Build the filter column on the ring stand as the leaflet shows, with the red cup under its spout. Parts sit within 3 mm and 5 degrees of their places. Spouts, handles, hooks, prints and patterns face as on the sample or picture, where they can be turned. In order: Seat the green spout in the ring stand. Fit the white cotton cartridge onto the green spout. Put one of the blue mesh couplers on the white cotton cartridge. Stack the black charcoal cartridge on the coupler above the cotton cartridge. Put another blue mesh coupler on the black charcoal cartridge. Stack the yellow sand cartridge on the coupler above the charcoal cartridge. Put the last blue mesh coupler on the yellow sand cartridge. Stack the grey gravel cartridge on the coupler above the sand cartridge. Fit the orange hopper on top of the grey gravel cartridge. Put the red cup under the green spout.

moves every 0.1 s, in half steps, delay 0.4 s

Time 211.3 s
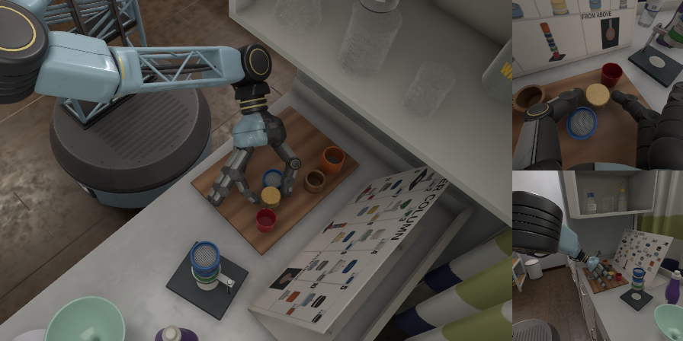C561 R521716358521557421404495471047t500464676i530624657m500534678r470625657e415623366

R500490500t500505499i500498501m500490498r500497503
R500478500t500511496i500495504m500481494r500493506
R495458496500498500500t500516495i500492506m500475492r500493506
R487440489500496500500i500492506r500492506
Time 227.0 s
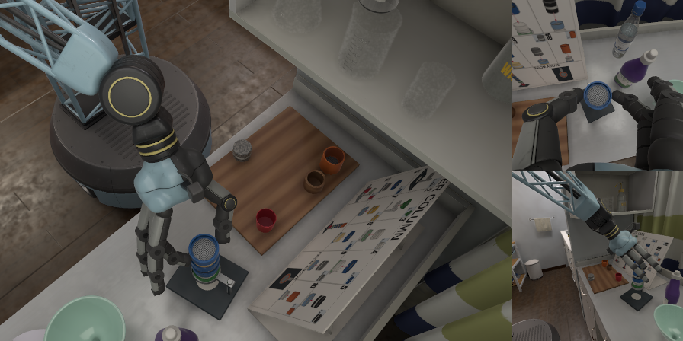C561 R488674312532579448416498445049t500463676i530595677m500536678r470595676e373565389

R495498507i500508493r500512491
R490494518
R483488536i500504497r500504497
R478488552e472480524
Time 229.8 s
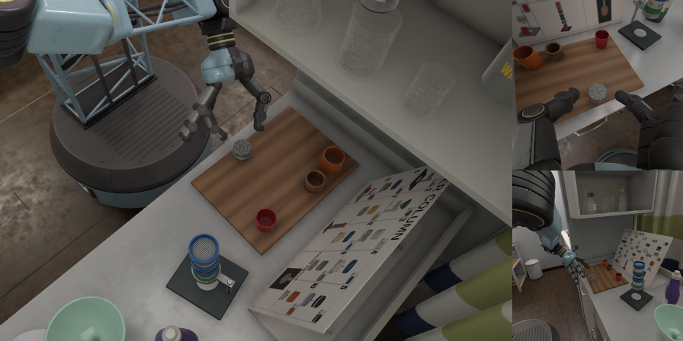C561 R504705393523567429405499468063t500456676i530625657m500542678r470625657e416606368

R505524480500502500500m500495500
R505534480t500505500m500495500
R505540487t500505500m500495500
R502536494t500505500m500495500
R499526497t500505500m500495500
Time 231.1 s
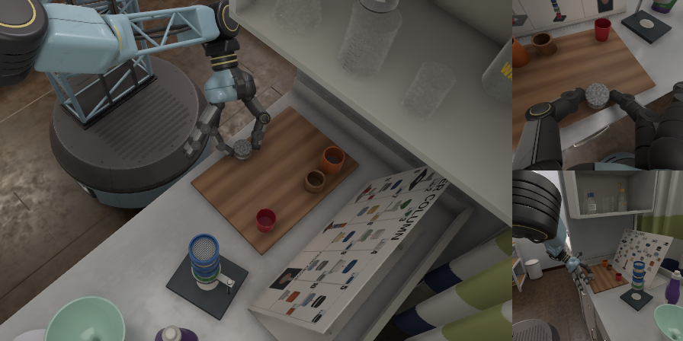C561 R505716388522567429405499469040t500467676i530625657m500530679r470625657e417614367

R496442486500498500500i500492506r500492506
R489432471500496500500i500492506r500492506e444432510
R482430454500494500500t500517495i500492505r500492505e424426518
R476436434500492500500i500492505r500492505e407422524
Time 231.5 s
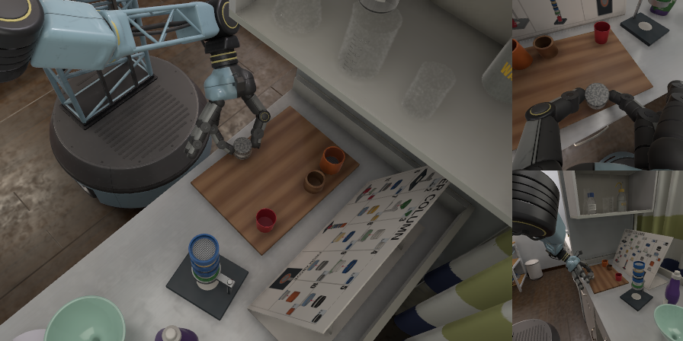C561 R505714388522567429405499469037t500467676i530619662m500528678r470619662e416612367

R475440421500492500500i500492505r500493504e398424532
R470440415498490499500i500492504r500493504
R470442415498490499500
R470442417500490500500i500496502r500495503e409436547
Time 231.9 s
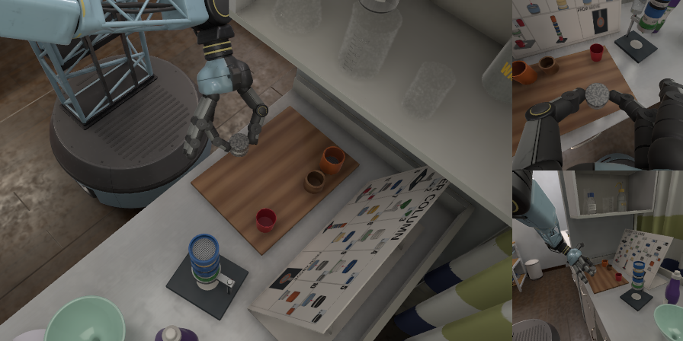C561 R502699380524567430406499466037t500468676i530608670m500528678r470608670e406598369

R470442415501490498500i500495502r500496502e414444551
R470442415501490498500e425446552
R470442417500490500500e440448551
R472442416498492499500e451450549
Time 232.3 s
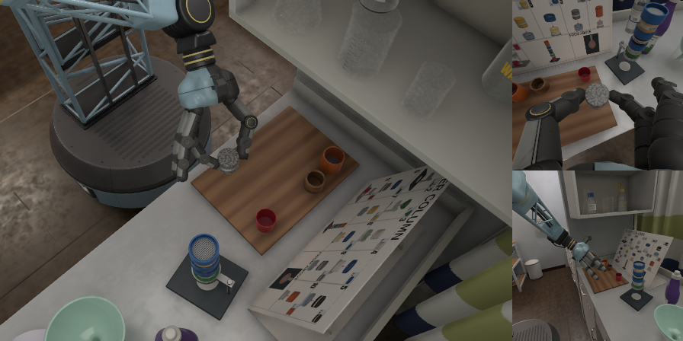C561 R496686362529567432408498460037t500468676i530599674m500528678r470601674e385582378

R470444415498492499500r500499500e461454546
R472448418500490500500e468458542
R477452420500492500500
R489472424498494499500r500498501
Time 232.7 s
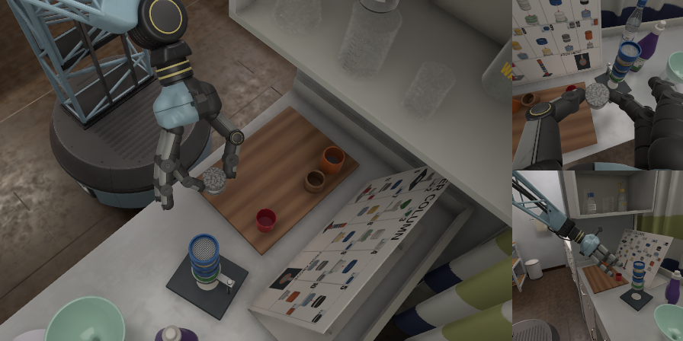C561 R490674343534567434412499453037t500468676i530595676m500528678r470597676e369569388

R502492429498494499500
R510510442
R513518456
R513516475e510526478
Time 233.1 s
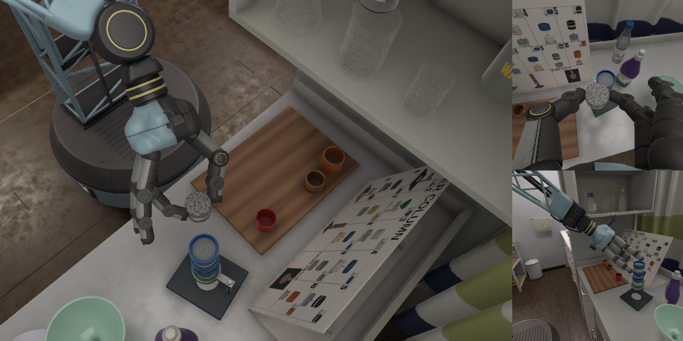C561 R485663325538567436415499448037t500468676i530595676m500528678r470596676e363559397

R508510488e503520486
R503504497
hold
hold
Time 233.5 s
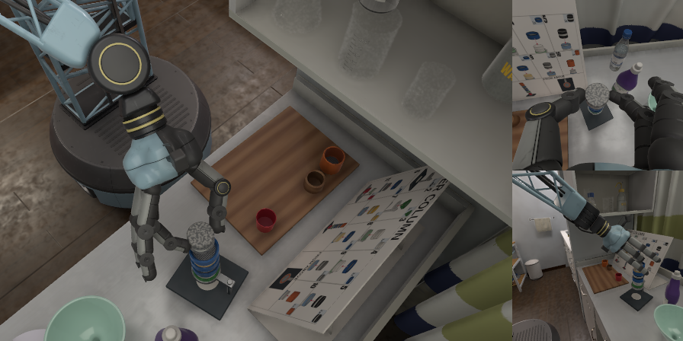C561 R487666313540567437416499446037t500468676i530595676m500528678r470595677e366561395

hold
R500502500
R498506499
R498508499
R500508500
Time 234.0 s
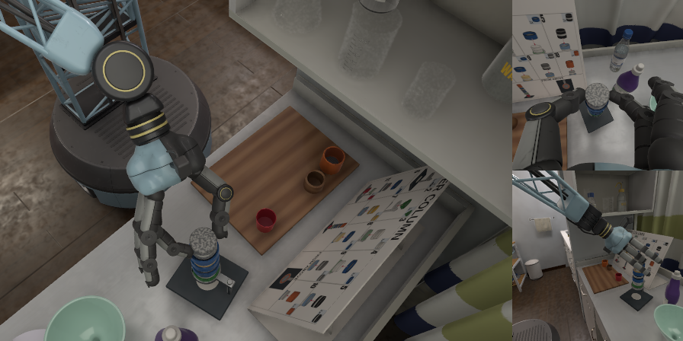C561 R488666312539567437416499446037t500468676i530595676m500528678r470595677e366564393

R500508500
R500510500
R500510500
R500510500
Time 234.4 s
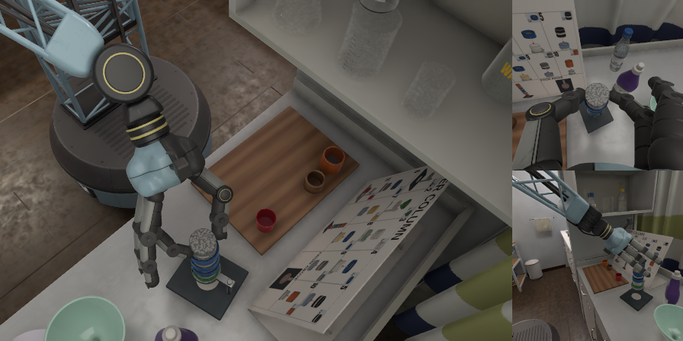C561 R488668312539567437416499446037t500468676i530595676m500528678r470595677e366565392

R500514500
R500516500
R500500500500500500500
hold
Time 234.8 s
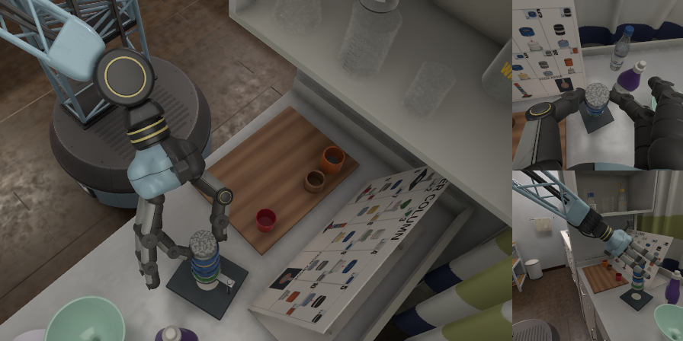C561 R488669312539567437416499446037t500468675i530595676m500528678r470595677e366566391

hold
hold
hold
hold
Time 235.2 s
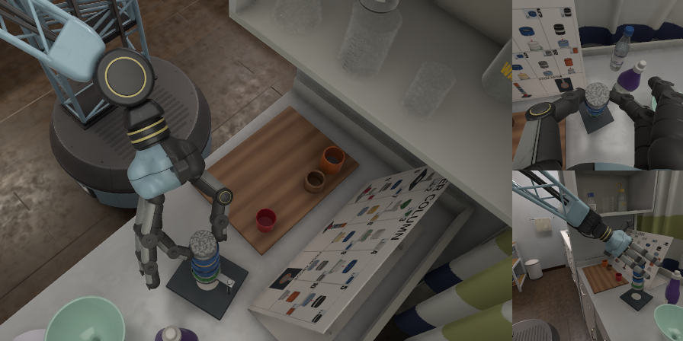C561 R488669312540566436416498446037t500468675i530595676m500528678r470595677e366567391

R500502500502500501500t500515496m500477493
Rt500507498m500490497
Rt500499500m500500501
Rm500501500
R500500500t500499500
R500498500t500499500m500500499
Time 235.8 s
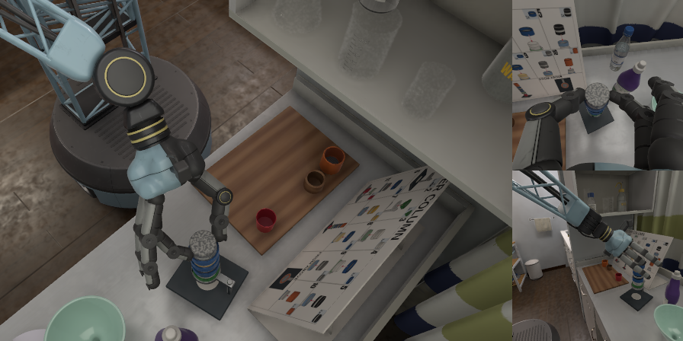C561 R488669312540567437416499446037t500468675i530595676m500528678r470595677e366566391

Rt500498500m500501500
Rt500494500i500505497m500506500r500506497
Rt500489500i500516491m500511500r500517491
Rt500488500i500517491m500512500r500519489
Rt500490500i500521487m500510500r500516490
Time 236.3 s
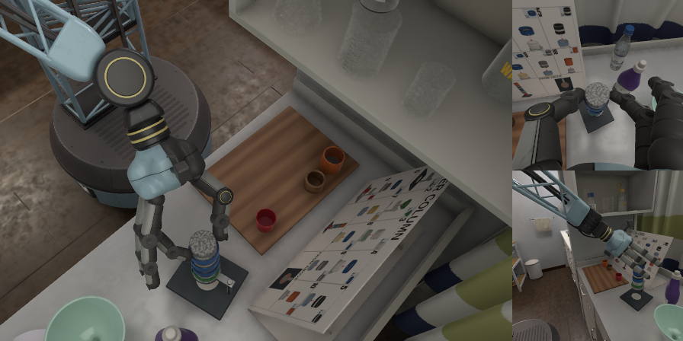C561 R488670312539567437416499446041t500466676i530595676m500530678r470595677e366566391

Ri500515489m500506500r500513490
Rt500497500i500511491r500511491
R499498504t500499500i500506495r500508493
R494496511r500505496
